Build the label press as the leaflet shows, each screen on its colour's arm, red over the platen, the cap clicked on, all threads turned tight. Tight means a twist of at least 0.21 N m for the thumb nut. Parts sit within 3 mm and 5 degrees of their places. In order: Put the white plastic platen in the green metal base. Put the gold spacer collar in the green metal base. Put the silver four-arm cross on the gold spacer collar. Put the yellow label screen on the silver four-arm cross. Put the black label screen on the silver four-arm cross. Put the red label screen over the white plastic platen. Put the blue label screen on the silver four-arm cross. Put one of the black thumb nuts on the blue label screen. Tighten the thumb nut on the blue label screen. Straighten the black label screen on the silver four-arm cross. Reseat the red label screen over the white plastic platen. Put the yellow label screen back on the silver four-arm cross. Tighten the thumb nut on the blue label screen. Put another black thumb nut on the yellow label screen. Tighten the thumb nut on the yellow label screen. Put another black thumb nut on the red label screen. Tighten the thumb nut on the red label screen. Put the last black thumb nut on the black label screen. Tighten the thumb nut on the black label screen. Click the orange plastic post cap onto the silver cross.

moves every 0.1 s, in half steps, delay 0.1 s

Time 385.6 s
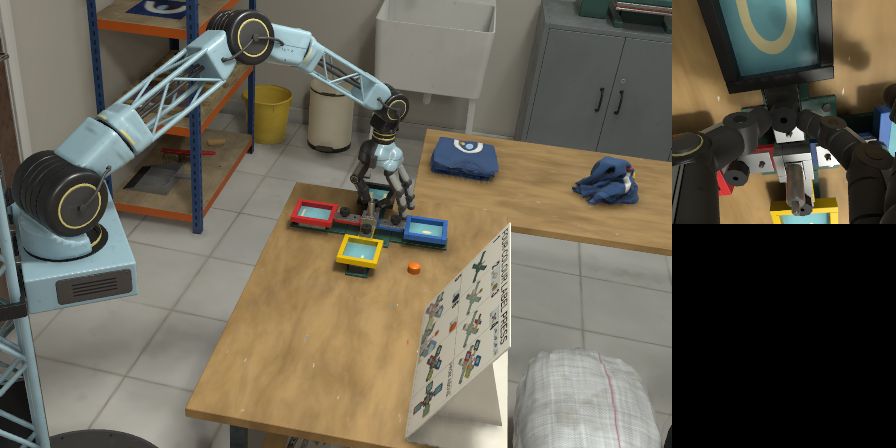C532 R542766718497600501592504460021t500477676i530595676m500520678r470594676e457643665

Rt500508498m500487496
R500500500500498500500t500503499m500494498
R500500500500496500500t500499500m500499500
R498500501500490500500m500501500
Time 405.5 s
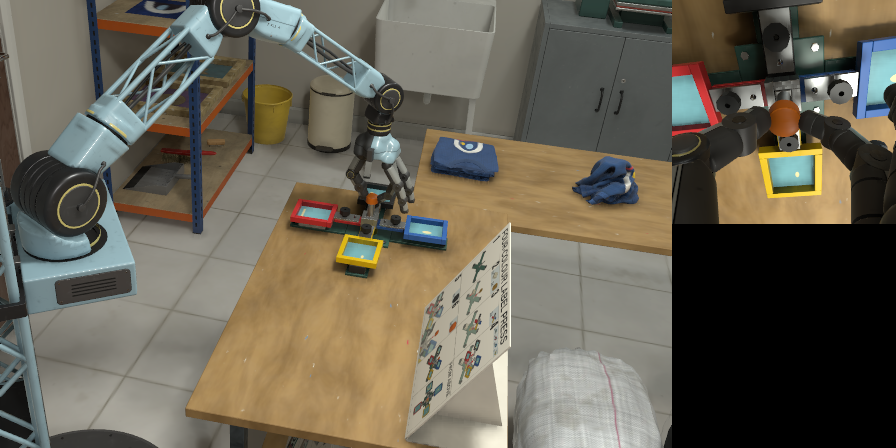C532 R539753702501600500594500466023t500477674i530595676m500523676r470595677e450626657

R501534502
hold
hold
R500534500
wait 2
R500522500
R500512500
R501506502
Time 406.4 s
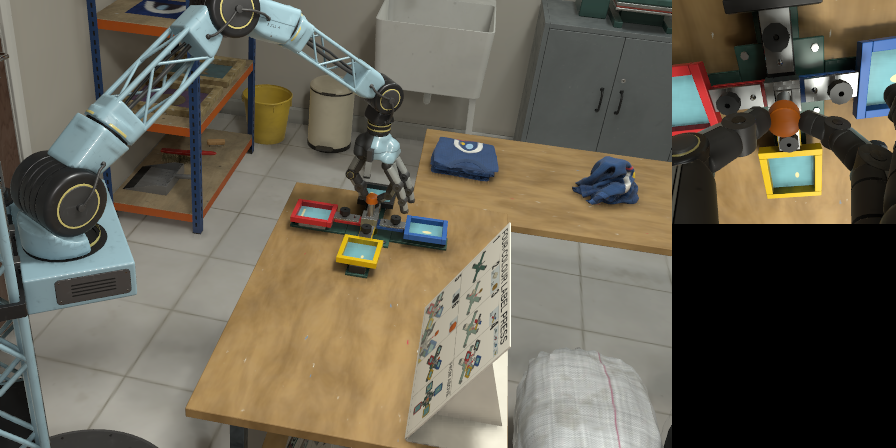C532 R539753702501600500594500466023t500476674i530595676m500522676r470595677e450626657

R500500500
R500496500
R500494500
hold
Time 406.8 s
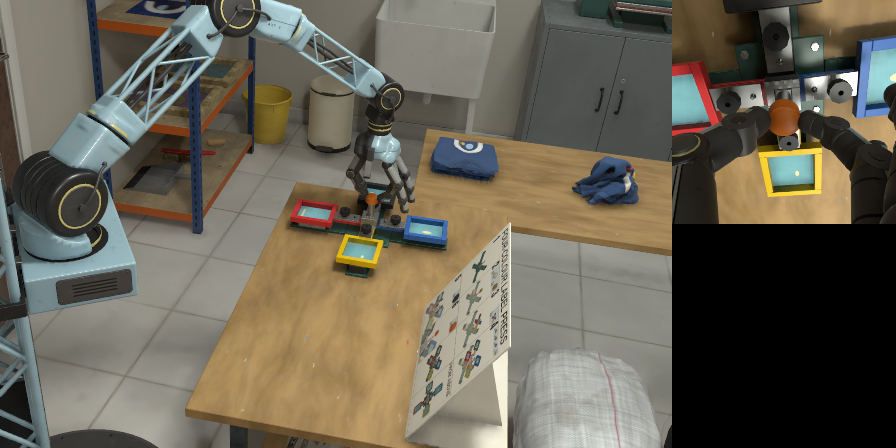C532 R539753702500600500594500466023t500476674i530595676m500522677r470595677e450625657

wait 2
R500496500t500515495m500476491
R500498500t500500499m500499500
R500500500t500499500m500501500
hold
Rt500500499
R500498500m500500499
R500488500t500496500i500502499m500504500r500502499
R500474500t500490500i500515491m500510500r500516492
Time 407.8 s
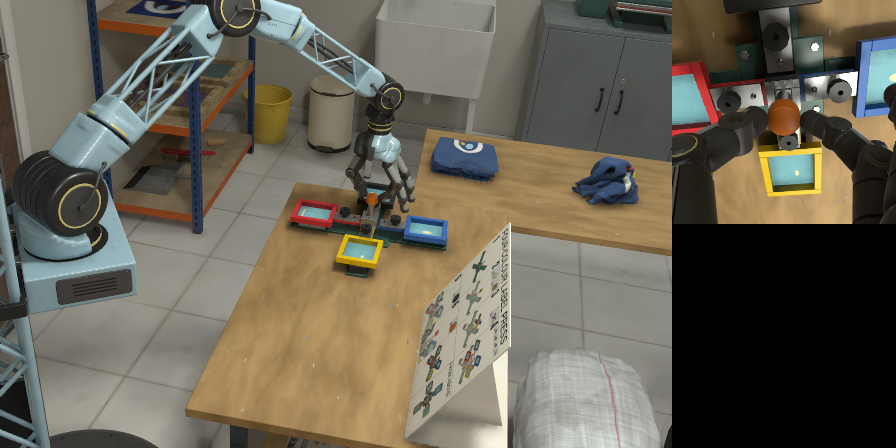C532 R539752702500600500594500466028t500473675i530595676m500525677r470595677e450625657

R500454500t500486501i500517491m500513501r500520488
R500436500t500486501i500516490m500513501r500520487
R500420500t500487501i500516489m500512501r500514489
R499412498m500509500r500511491
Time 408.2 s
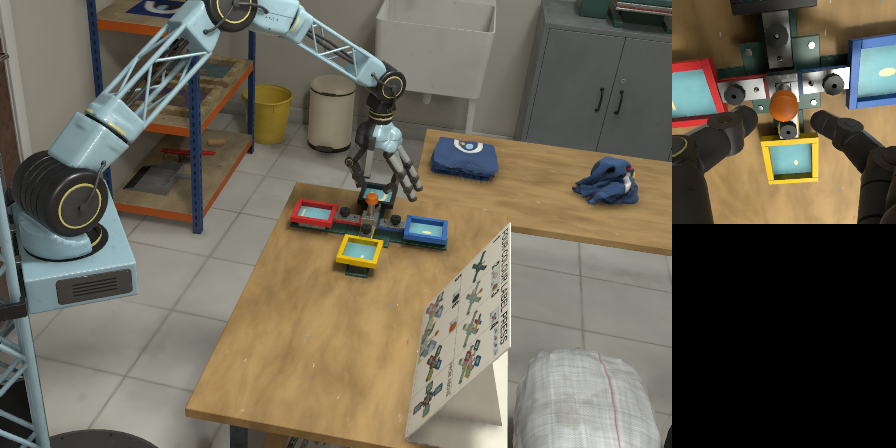C532 R539744702500600500594500466052t500462675i530611668m500537678r470613666e448621655

R500414497t500494500i500509492
R502428499
R500458500i500503497m500501500r500502498
hold
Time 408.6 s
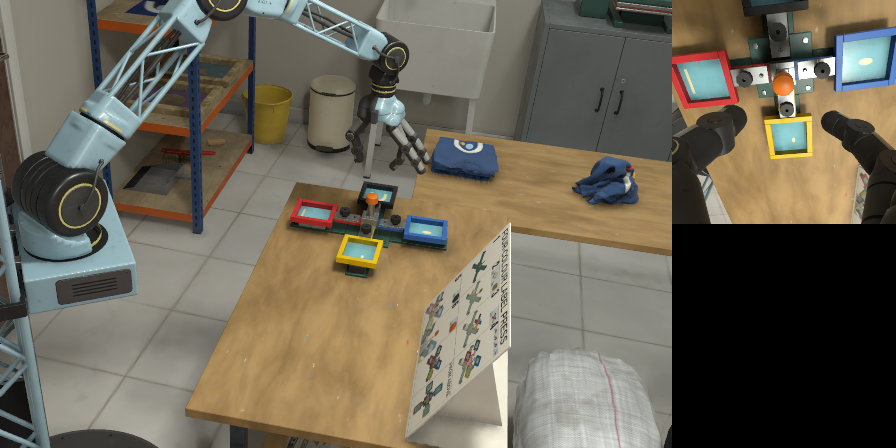C532 R539726702500600500594500466069t500453676i530623658m500545678r470623658e444615651

R500500500
hold
hold
hold
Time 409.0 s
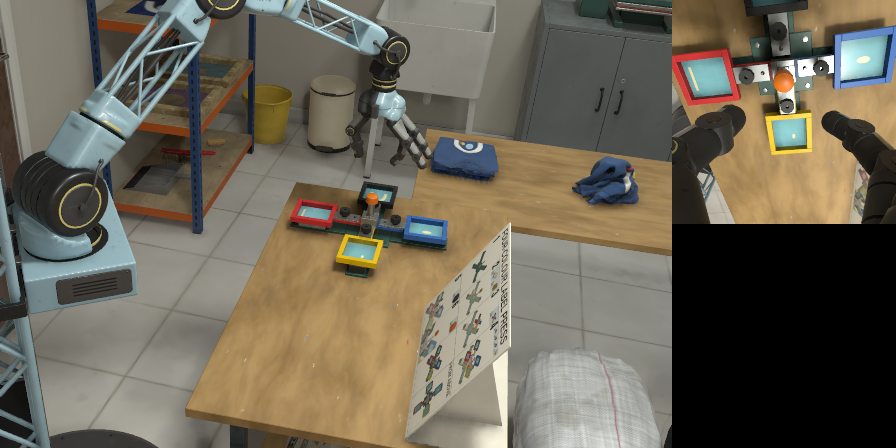C532 R539724702500600500594500466070t500453676i530625656m500546678r470624657e444614651

hold
hold
hold
hold
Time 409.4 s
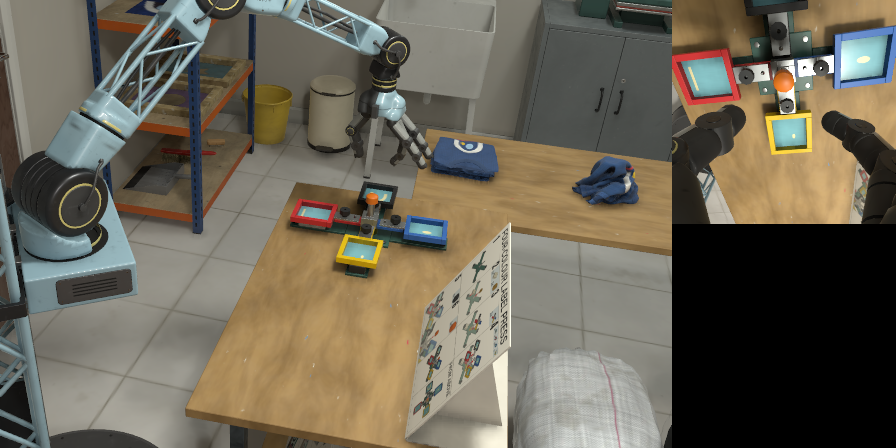C532 R539724702500600500594500466070t500453676i530625656m500546678r470624657e444615651

hold
hold
hold
hold
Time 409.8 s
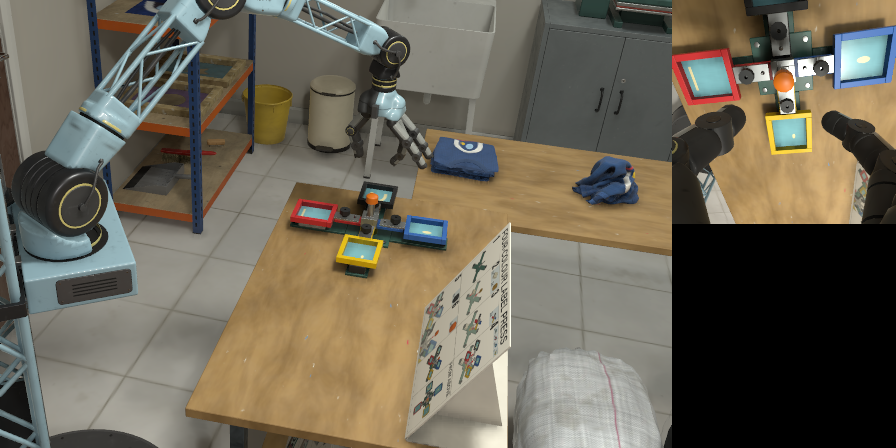C532 R539725702500600500594500466070t500453676i530625656m500546678r470624657e444615651

done
